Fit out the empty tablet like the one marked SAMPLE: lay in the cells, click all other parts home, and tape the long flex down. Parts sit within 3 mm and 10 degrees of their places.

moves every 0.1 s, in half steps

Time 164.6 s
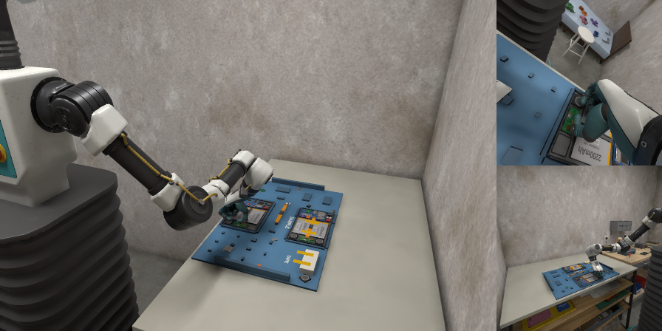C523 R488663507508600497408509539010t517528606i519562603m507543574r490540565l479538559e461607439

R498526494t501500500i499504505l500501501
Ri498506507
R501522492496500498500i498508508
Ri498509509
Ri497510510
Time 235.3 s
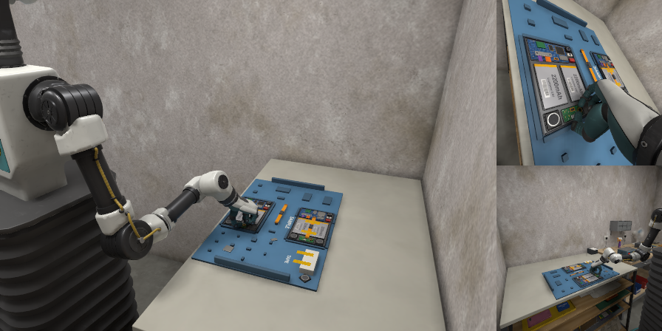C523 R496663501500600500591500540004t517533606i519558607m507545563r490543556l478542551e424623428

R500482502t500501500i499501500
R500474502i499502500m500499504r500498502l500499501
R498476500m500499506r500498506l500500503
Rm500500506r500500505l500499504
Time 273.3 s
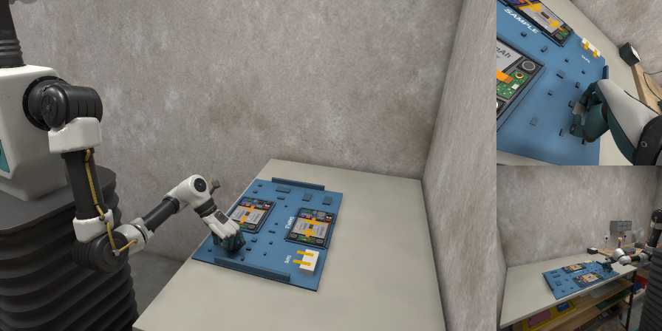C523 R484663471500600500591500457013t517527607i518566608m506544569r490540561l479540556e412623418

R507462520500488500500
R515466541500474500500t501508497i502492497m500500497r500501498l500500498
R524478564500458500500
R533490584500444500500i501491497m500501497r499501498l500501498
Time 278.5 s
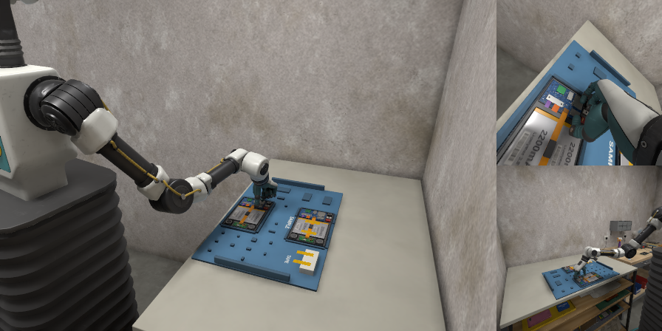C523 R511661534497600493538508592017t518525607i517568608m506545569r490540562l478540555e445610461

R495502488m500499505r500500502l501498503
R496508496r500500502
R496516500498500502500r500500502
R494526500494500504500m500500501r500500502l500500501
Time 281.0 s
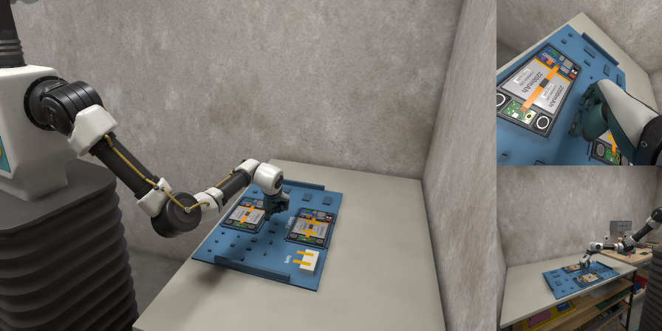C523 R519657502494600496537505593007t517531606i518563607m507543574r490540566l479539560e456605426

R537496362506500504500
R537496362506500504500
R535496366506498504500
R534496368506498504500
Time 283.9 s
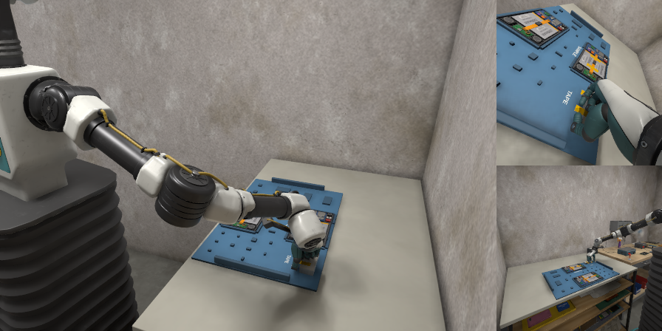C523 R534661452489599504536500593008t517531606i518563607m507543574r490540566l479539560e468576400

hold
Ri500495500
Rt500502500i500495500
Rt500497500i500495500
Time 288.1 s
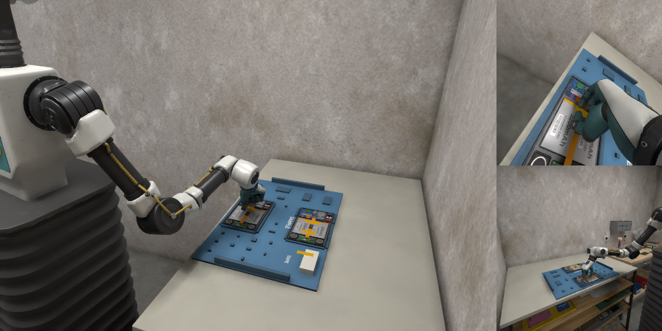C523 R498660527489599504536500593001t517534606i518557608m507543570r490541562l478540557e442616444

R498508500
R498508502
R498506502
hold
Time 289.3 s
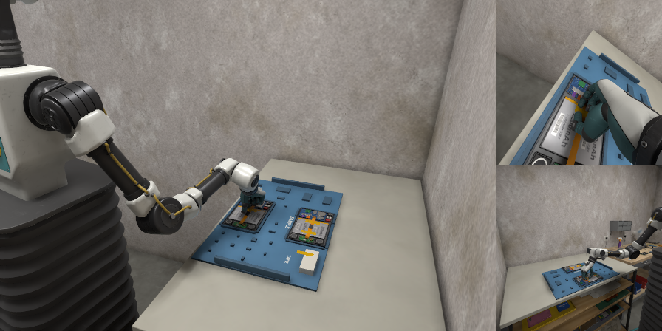C523 R498663527489599504536500593003t517532606i519558608m507543570r490541562l478540557e441616445

hold
Rt500501500
Ri499503500
Rm500500502r500500502l500500501
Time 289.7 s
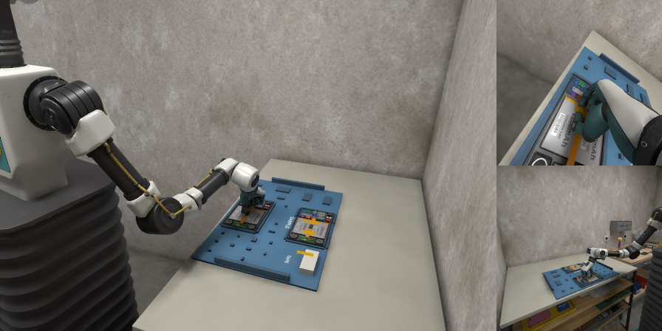C523 R498663527489599504536500593004t518533606i518560608m507543570r490541562l478540557e441616445

Ri500501500m500500503l500500502
Rr500500502
Rt500499500i500501500m499500502r500500502
R498498500l501499501
hold
Rm500501501
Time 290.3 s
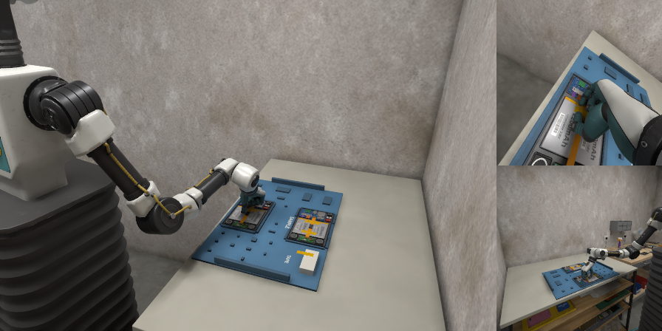C523 R498663527489599504536500593006t517532606i518562608m506543574r490541566l479539559e441616445

R498498500500502500500
hold
Ri499501500
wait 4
Ri500501501
R498500502
hold
hold
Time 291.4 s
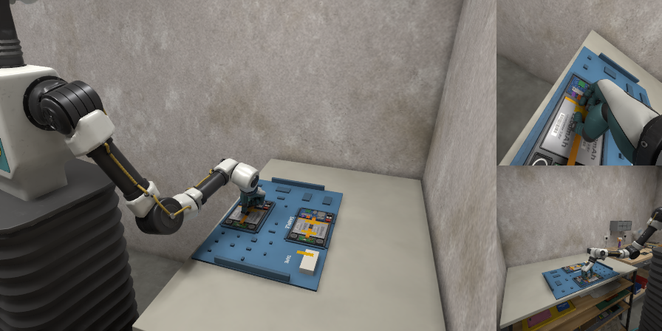C523 R498663527489599505536500593006t517532606i518562608m506544574r490541566l479539559e441616445

hold
Rt500498500i499504500
R496498500
Ri499504501
Ri499504501
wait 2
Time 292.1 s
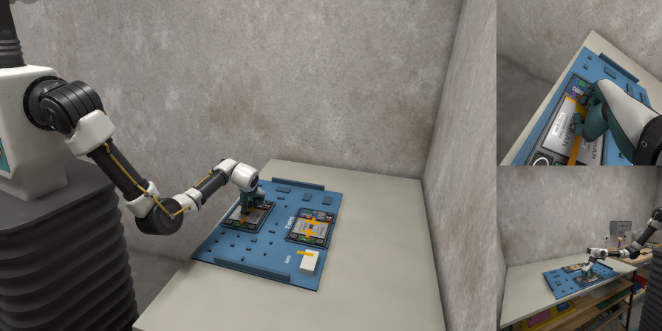C523 R498663527489599505536500593010t517530606i517565607m506544575r490541566l479539559e441617444

R500496502i499502501
R500492502
R500490502i499501501
R498488502
Ri500499500
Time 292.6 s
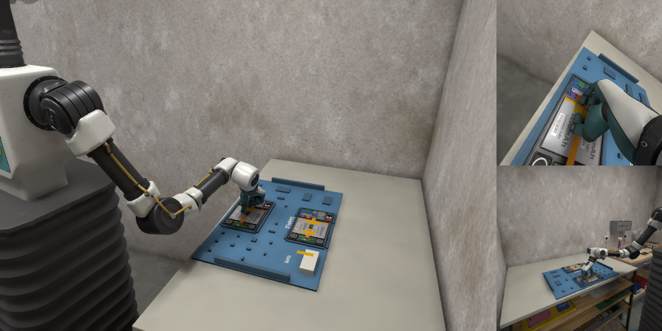C523 R498662527488599504536500593011t517530606i517566609m506544575r490541566l479539559e441616444

Ri500498499
R498496500
hold
Ri500499500
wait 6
R498492500
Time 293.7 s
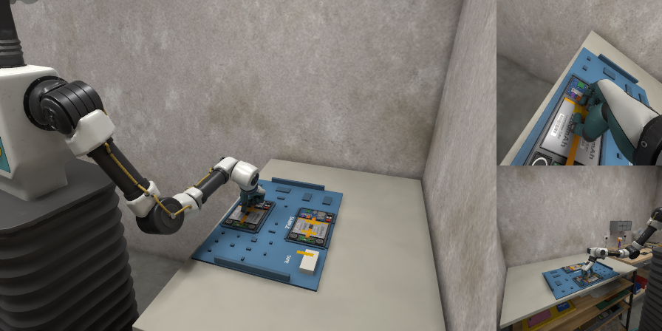C523 R498661527489599504536500593009t517530606i518564608m506544574r490541566l479539559e441616444

R498488496496498502500
R497492482477496511500
R496500468461494518500
R496504474467494516500
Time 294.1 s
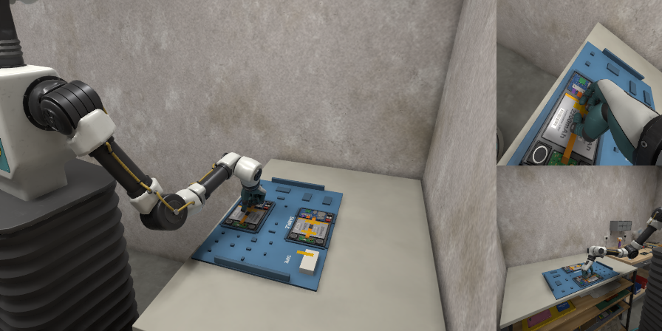C523 R498661523482598491534515593009t517530606i518564608m506544574r490541566l479539559e444614449

R495506488
R496506498
R496508500498500500500
R496510500i500501501
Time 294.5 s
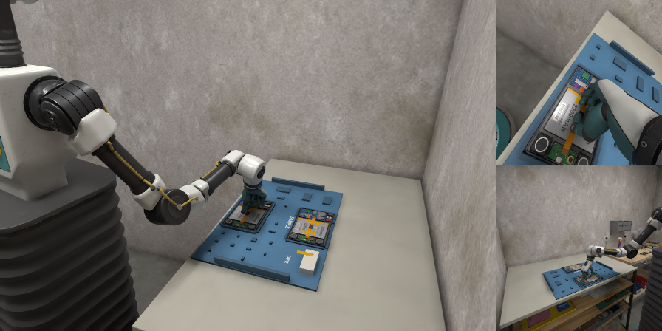C523 R497662522479597484532522592009t517530606i518563607m506544574r490541566l479539559e445613451

R496512498
R494512498498500502500
R494510496i499503502
R494502496
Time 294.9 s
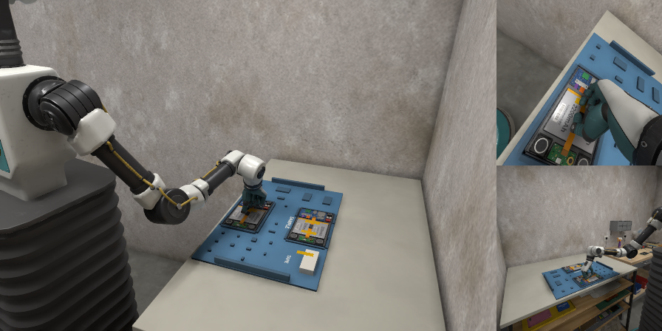C523 R497662522479597484532522592009t517530606i518563606m506544574r490541566l479539559e445613452

R498494494498500500500i499504503
R511490491i499504503
R525492488
R521496491
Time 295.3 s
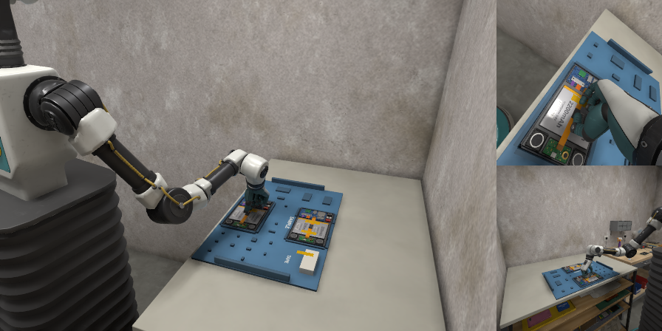C523 R501661520480596483532523592011t517530606i517567609m506544574r490541566l479539559e446613451

R508502497
R498506500i500499500
R498508500
R496512500
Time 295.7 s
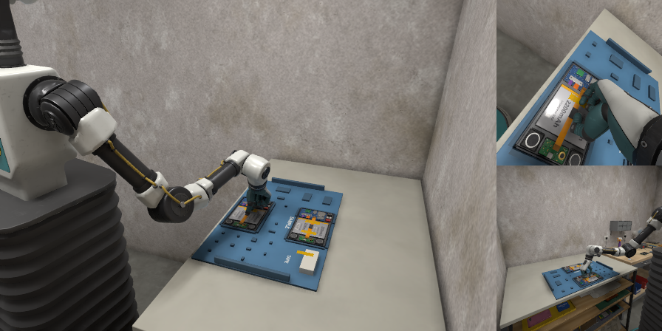C523 R501661521480597484532522592010t517530606i518564608m506544574r490541566l479539559e447612451

R496512498498500502500
R494512496
R494510496
R494502496i499503502
R498494494498500500500
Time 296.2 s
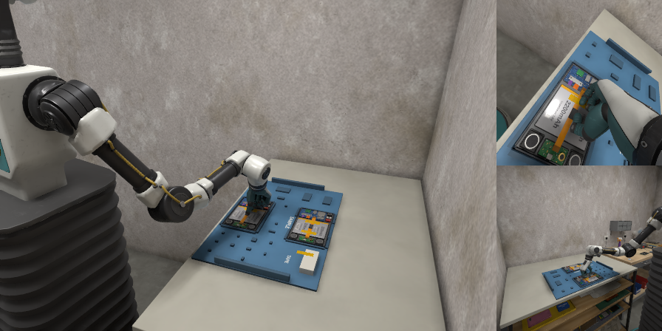C523 R501662521479597484531522592009t517530606i518564607m506544574r490541566l479539559e447612451

R511492491
R525494488
R521498491
R508502497
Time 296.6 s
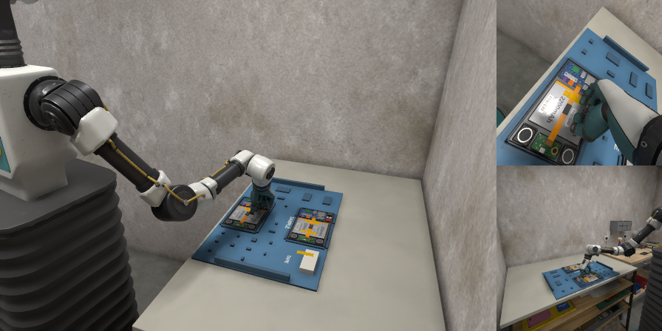C523 R505661519480597484532522592010t517530606i517566609m506544574r490541566l479539559e450610451

R496506500i500499499
R496508500
R494510500498502502500
R494512498i500500501
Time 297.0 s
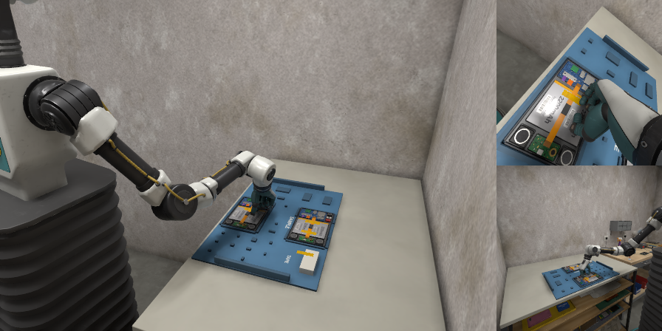C523 R506662519480597484532522592009t517530606i518564607m506544574r490541566l479539559e450610451

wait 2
Ri499502502
hold
Ri499502503
Ri499503503
hold
R494506496t500502499i500500501m500500499
R494496496498498500500t500502500m500500498r500500498l500500499
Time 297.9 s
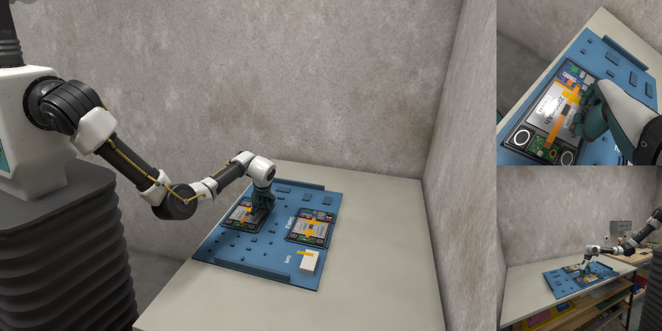C523 R506662519479597485532522592008t517530606i518563607m506544574r490541566l479539559e450610451

R494490496t500501500m500500497l500500498
R494484496r500500497
R496478500m500500502r500500502l500500501
R496474500m500500502r500500502
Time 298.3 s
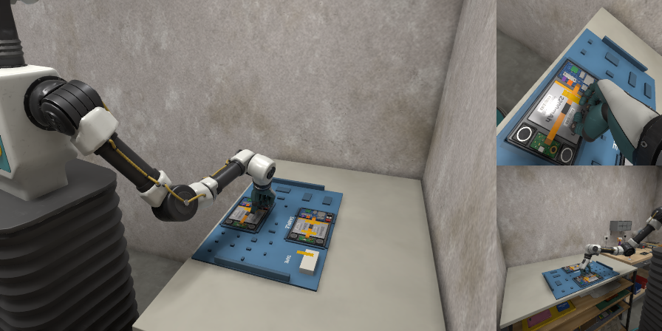C523 R505660519480597484532522592007t517531606i518563608m506544572r490540564l479539558e450610450

R500476494m500500502
R509484481502502498500
R521494457504502498500
R532496434506502496500
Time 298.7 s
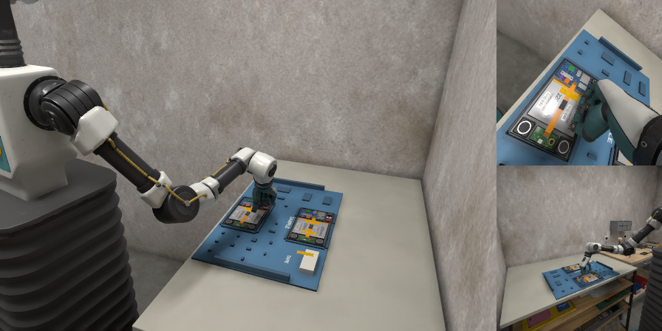C523 R507657515480597485532521592007t517531606i518563608m506544574r490541566l479539559e452609445

R544496413508500497500
R555496393510502495500
R559496384512502495500
R560496382512502495500
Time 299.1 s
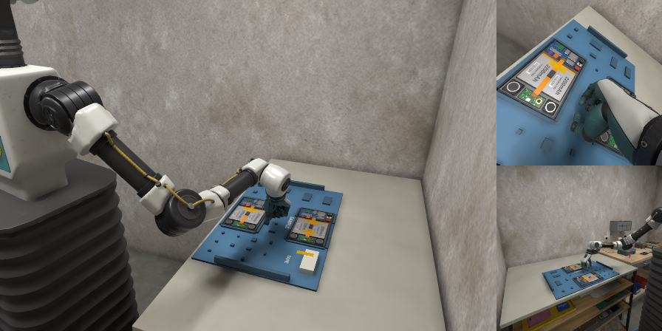C523 R518657495483598492534514593007t517531606i518563608m506544574r490541566l479539559e459601424

R561494384512502495500
R561496384512502495500
R557496391510502495500
R550496403508502495500
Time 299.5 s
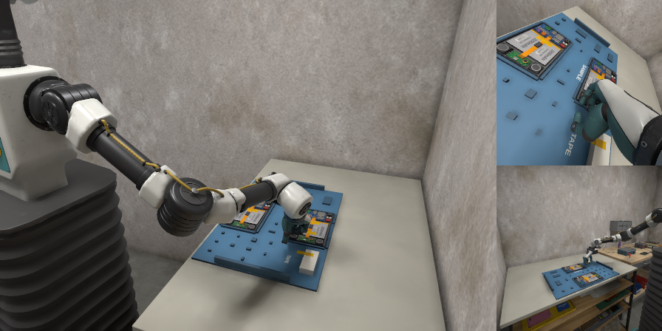C523 R531657472487599500535505593007t517531606i518563608m506544574r490541566l479539559e466586407

R539496424508502497500
R527496446506500498500
R514496471
R503496488
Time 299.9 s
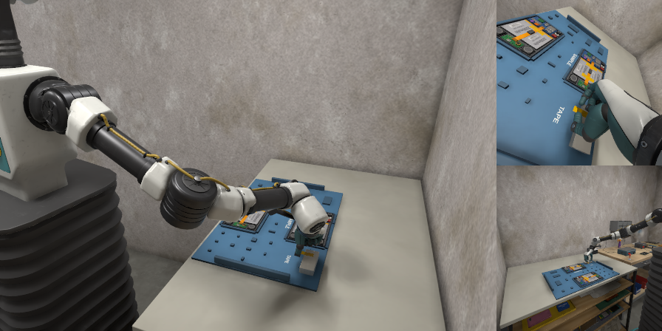C523 R538657460489599504536500593007t517531606i518563608m506544574r490541566l479539559e468580405

hold
hold
hold
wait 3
R496494502
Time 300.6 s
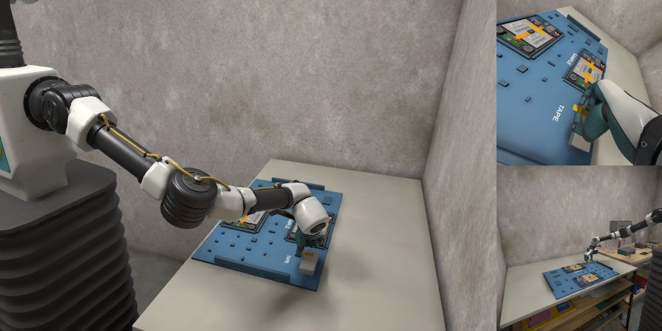C523 R538657460488599504535500593007t517531606i518563608m506544574r490541566l479539559e468580405

hold
hold
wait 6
R499506508
R501516512500502498500
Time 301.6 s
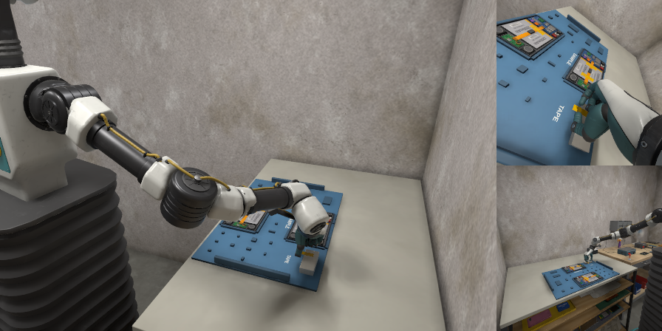C523 R538657460488599504535500593007t517531606i518563608m506544574r490541566l479539559e468581405

R499520514
R498514506500500500500
R498506504
R498500500
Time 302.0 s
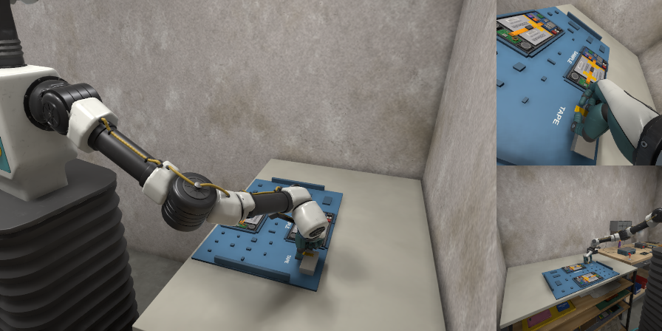C523 R538661462488599504536500593007t517531606i518563608m506544574r490541566l479539559e467585409

hold
hold
hold
Rt500505500i500495500
hold
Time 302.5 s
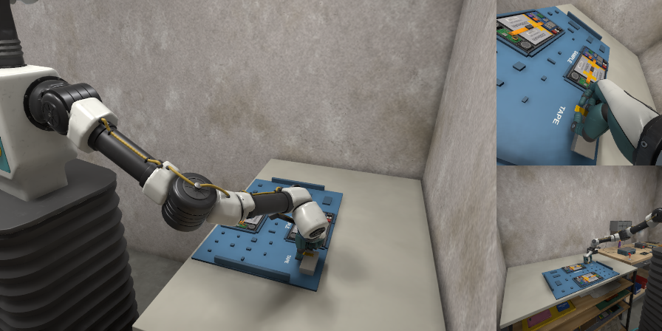C523 R538661462489599504536500593006t517532606i518562608m506544574r490541566l479539559e467585409

Ri500495500
Rt500497500i500495500
Rt500498500i500499500
Rt500499499i500499499m500500499r500500499l500500499
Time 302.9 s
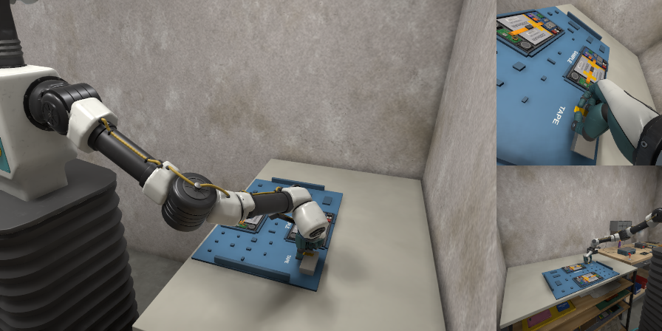C523 R538661462489599504536500593003t517533606i518557608m506544574r490541566l479539559e467585409

Rt500502499i500499499m500500498r500500498l500500498
R496492502m500500497
R496488502t500500501i500500501m500500501r500500501l500500501
R496482500t500501500i500499500m500500501r500500501l500500501
